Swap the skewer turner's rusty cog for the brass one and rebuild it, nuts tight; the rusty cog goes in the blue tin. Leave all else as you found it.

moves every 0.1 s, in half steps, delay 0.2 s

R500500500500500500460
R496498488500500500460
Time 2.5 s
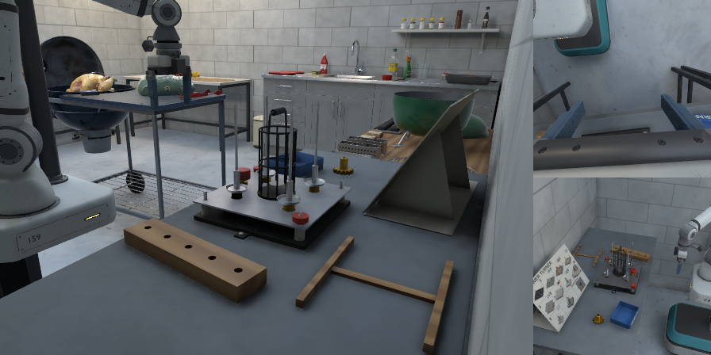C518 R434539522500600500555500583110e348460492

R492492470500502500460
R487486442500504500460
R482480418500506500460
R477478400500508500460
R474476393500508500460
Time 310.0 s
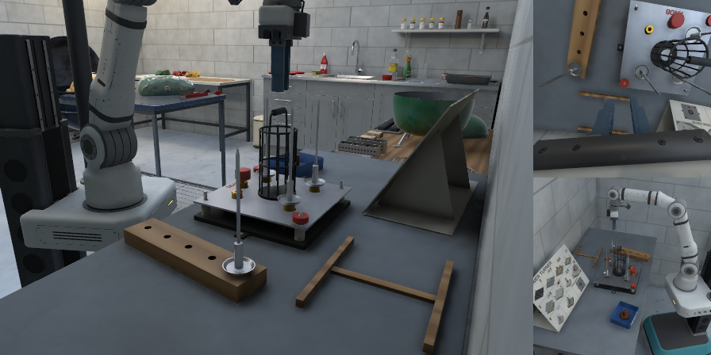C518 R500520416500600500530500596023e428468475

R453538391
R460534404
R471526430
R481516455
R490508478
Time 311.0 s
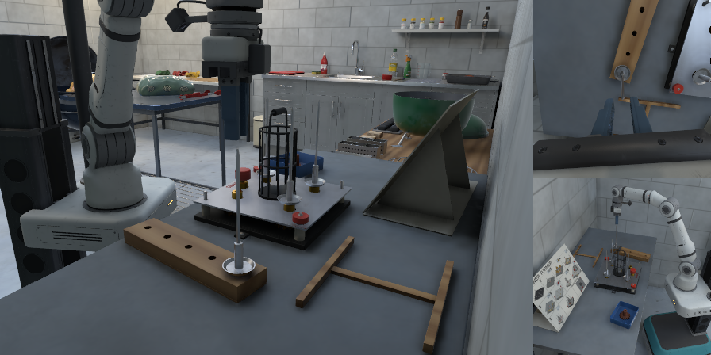C518 R487531387500600500530500596023e429474460

R500532500
R502550499
R501558502
R501564502
R500562500
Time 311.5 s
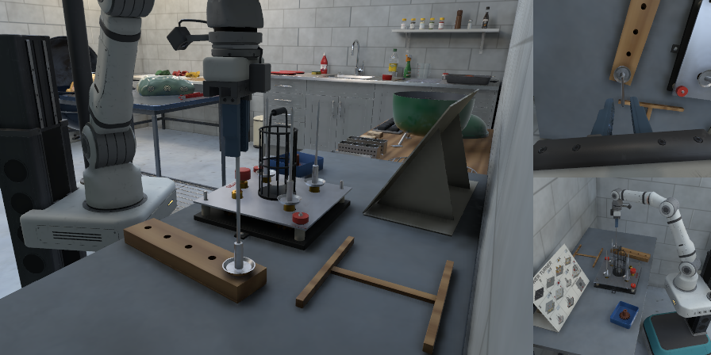C518 R487541387500600500530500596023e429474460

R502550499
R502536499
R500518500
hold
hold
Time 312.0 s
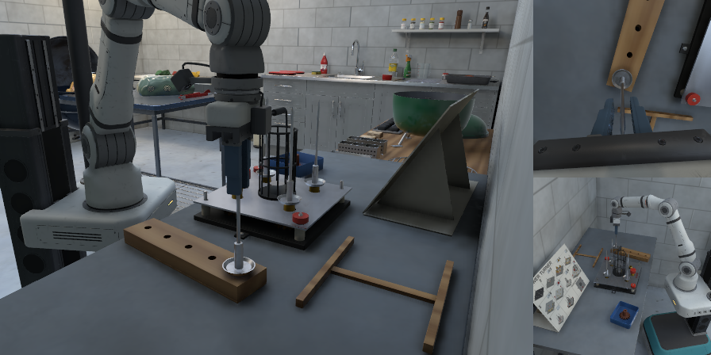C518 R487551387500600500529500596023e430475459

R500498500500500500478
hold
hold
hold
hold
hold
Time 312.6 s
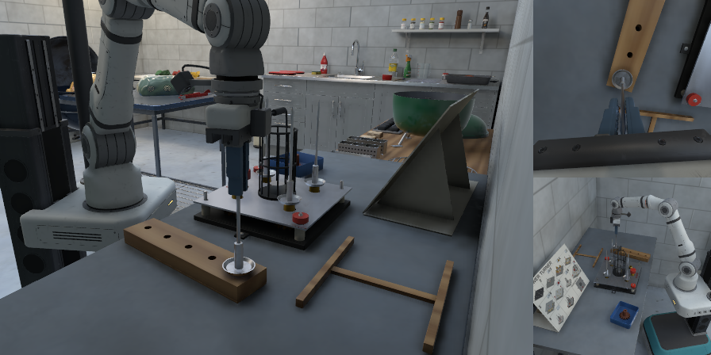C518 R487551387500600500530500596006e430475459

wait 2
R500488500
R500474500
R498456501
R500444503
R498432511500504500500
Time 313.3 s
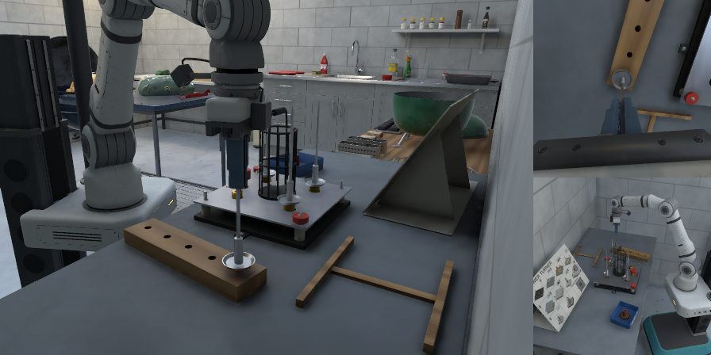C518 R487547387500600500530500596006e430474459

R498424526500508500500
R496430554500512500500
R493446581500512500500
R492468596500512500500
R492486603500512500500
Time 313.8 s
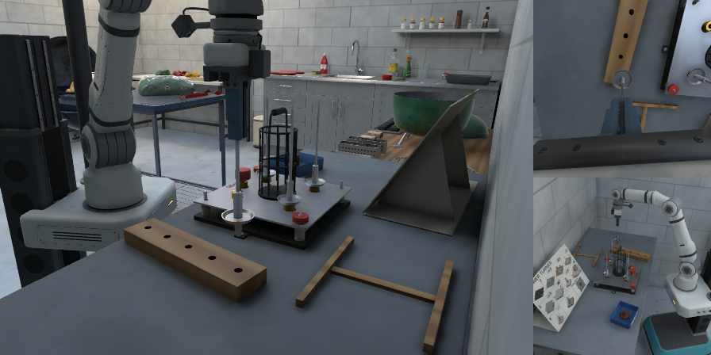C518 R486529400500600500537500593006e425469468

R491500606500514500500
R491508609502512499500
R490512607502512499500
R491516606501510502500
R491516606501510502500
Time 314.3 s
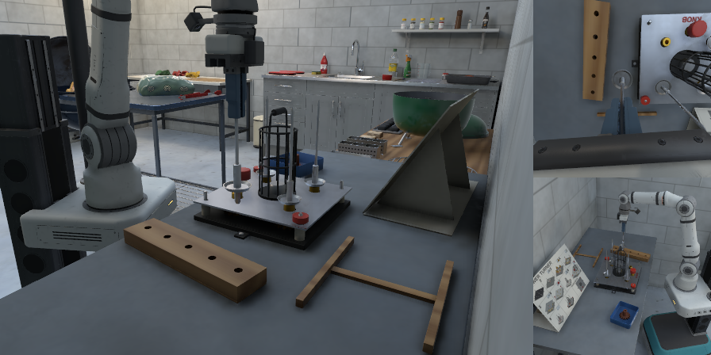C518 R485530425500600500547500588006e414462486

R492516603502510499500
R491514599502510499500
R493514588500508500500
R495510567501506502500
R497506541
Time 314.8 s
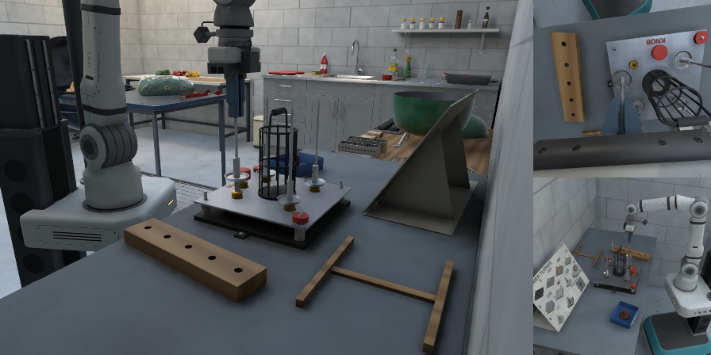C518 R483534451500600499554501584006e403460497

R498502521502502499500
R500502510
hold
hold
hold
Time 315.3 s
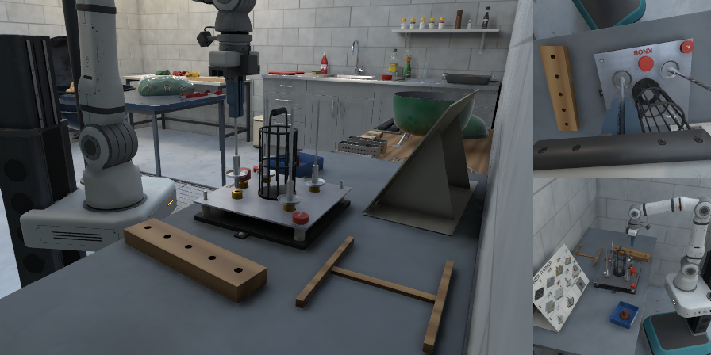C518 R482535457500600500556500583006e400459499

hold
R500502500
R502506499
R502508499
R502510499
R500512500
R500512500
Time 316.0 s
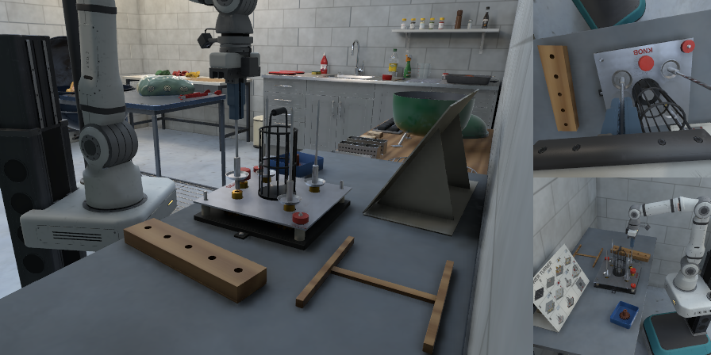C518 R482536457500600500556500583006e401459498

R500510500
R500510500
R500510500
R500510500
R502510499
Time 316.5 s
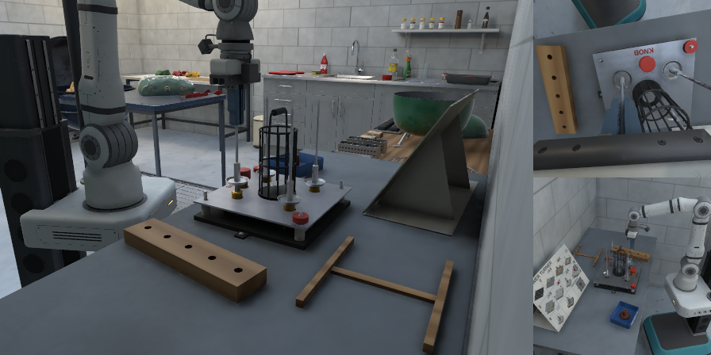C518 R482540457500600500556500583006e401459498

R502512499
R500512500
R500510500
R500508500
R502510499
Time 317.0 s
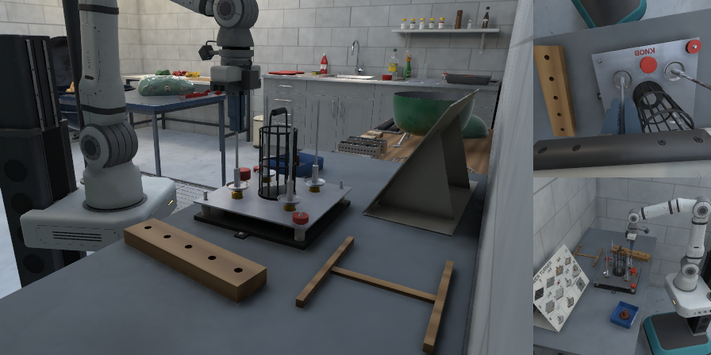C518 R482543457500600500556500583006e402459498

R502508499
R500500500
hold
hold
hold
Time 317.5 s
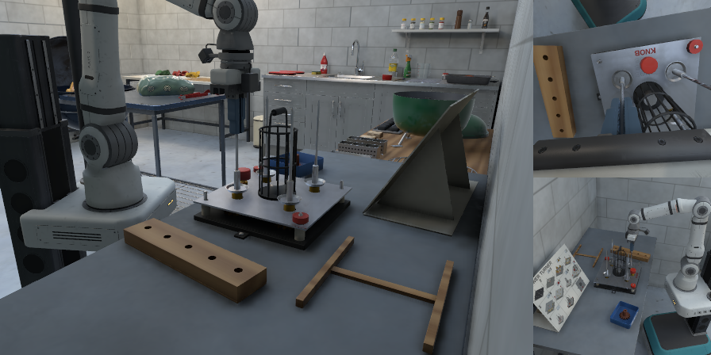C518 R482544457500600500556500583006e402460497

hold
hold
R500500500500500500517
hold
hold
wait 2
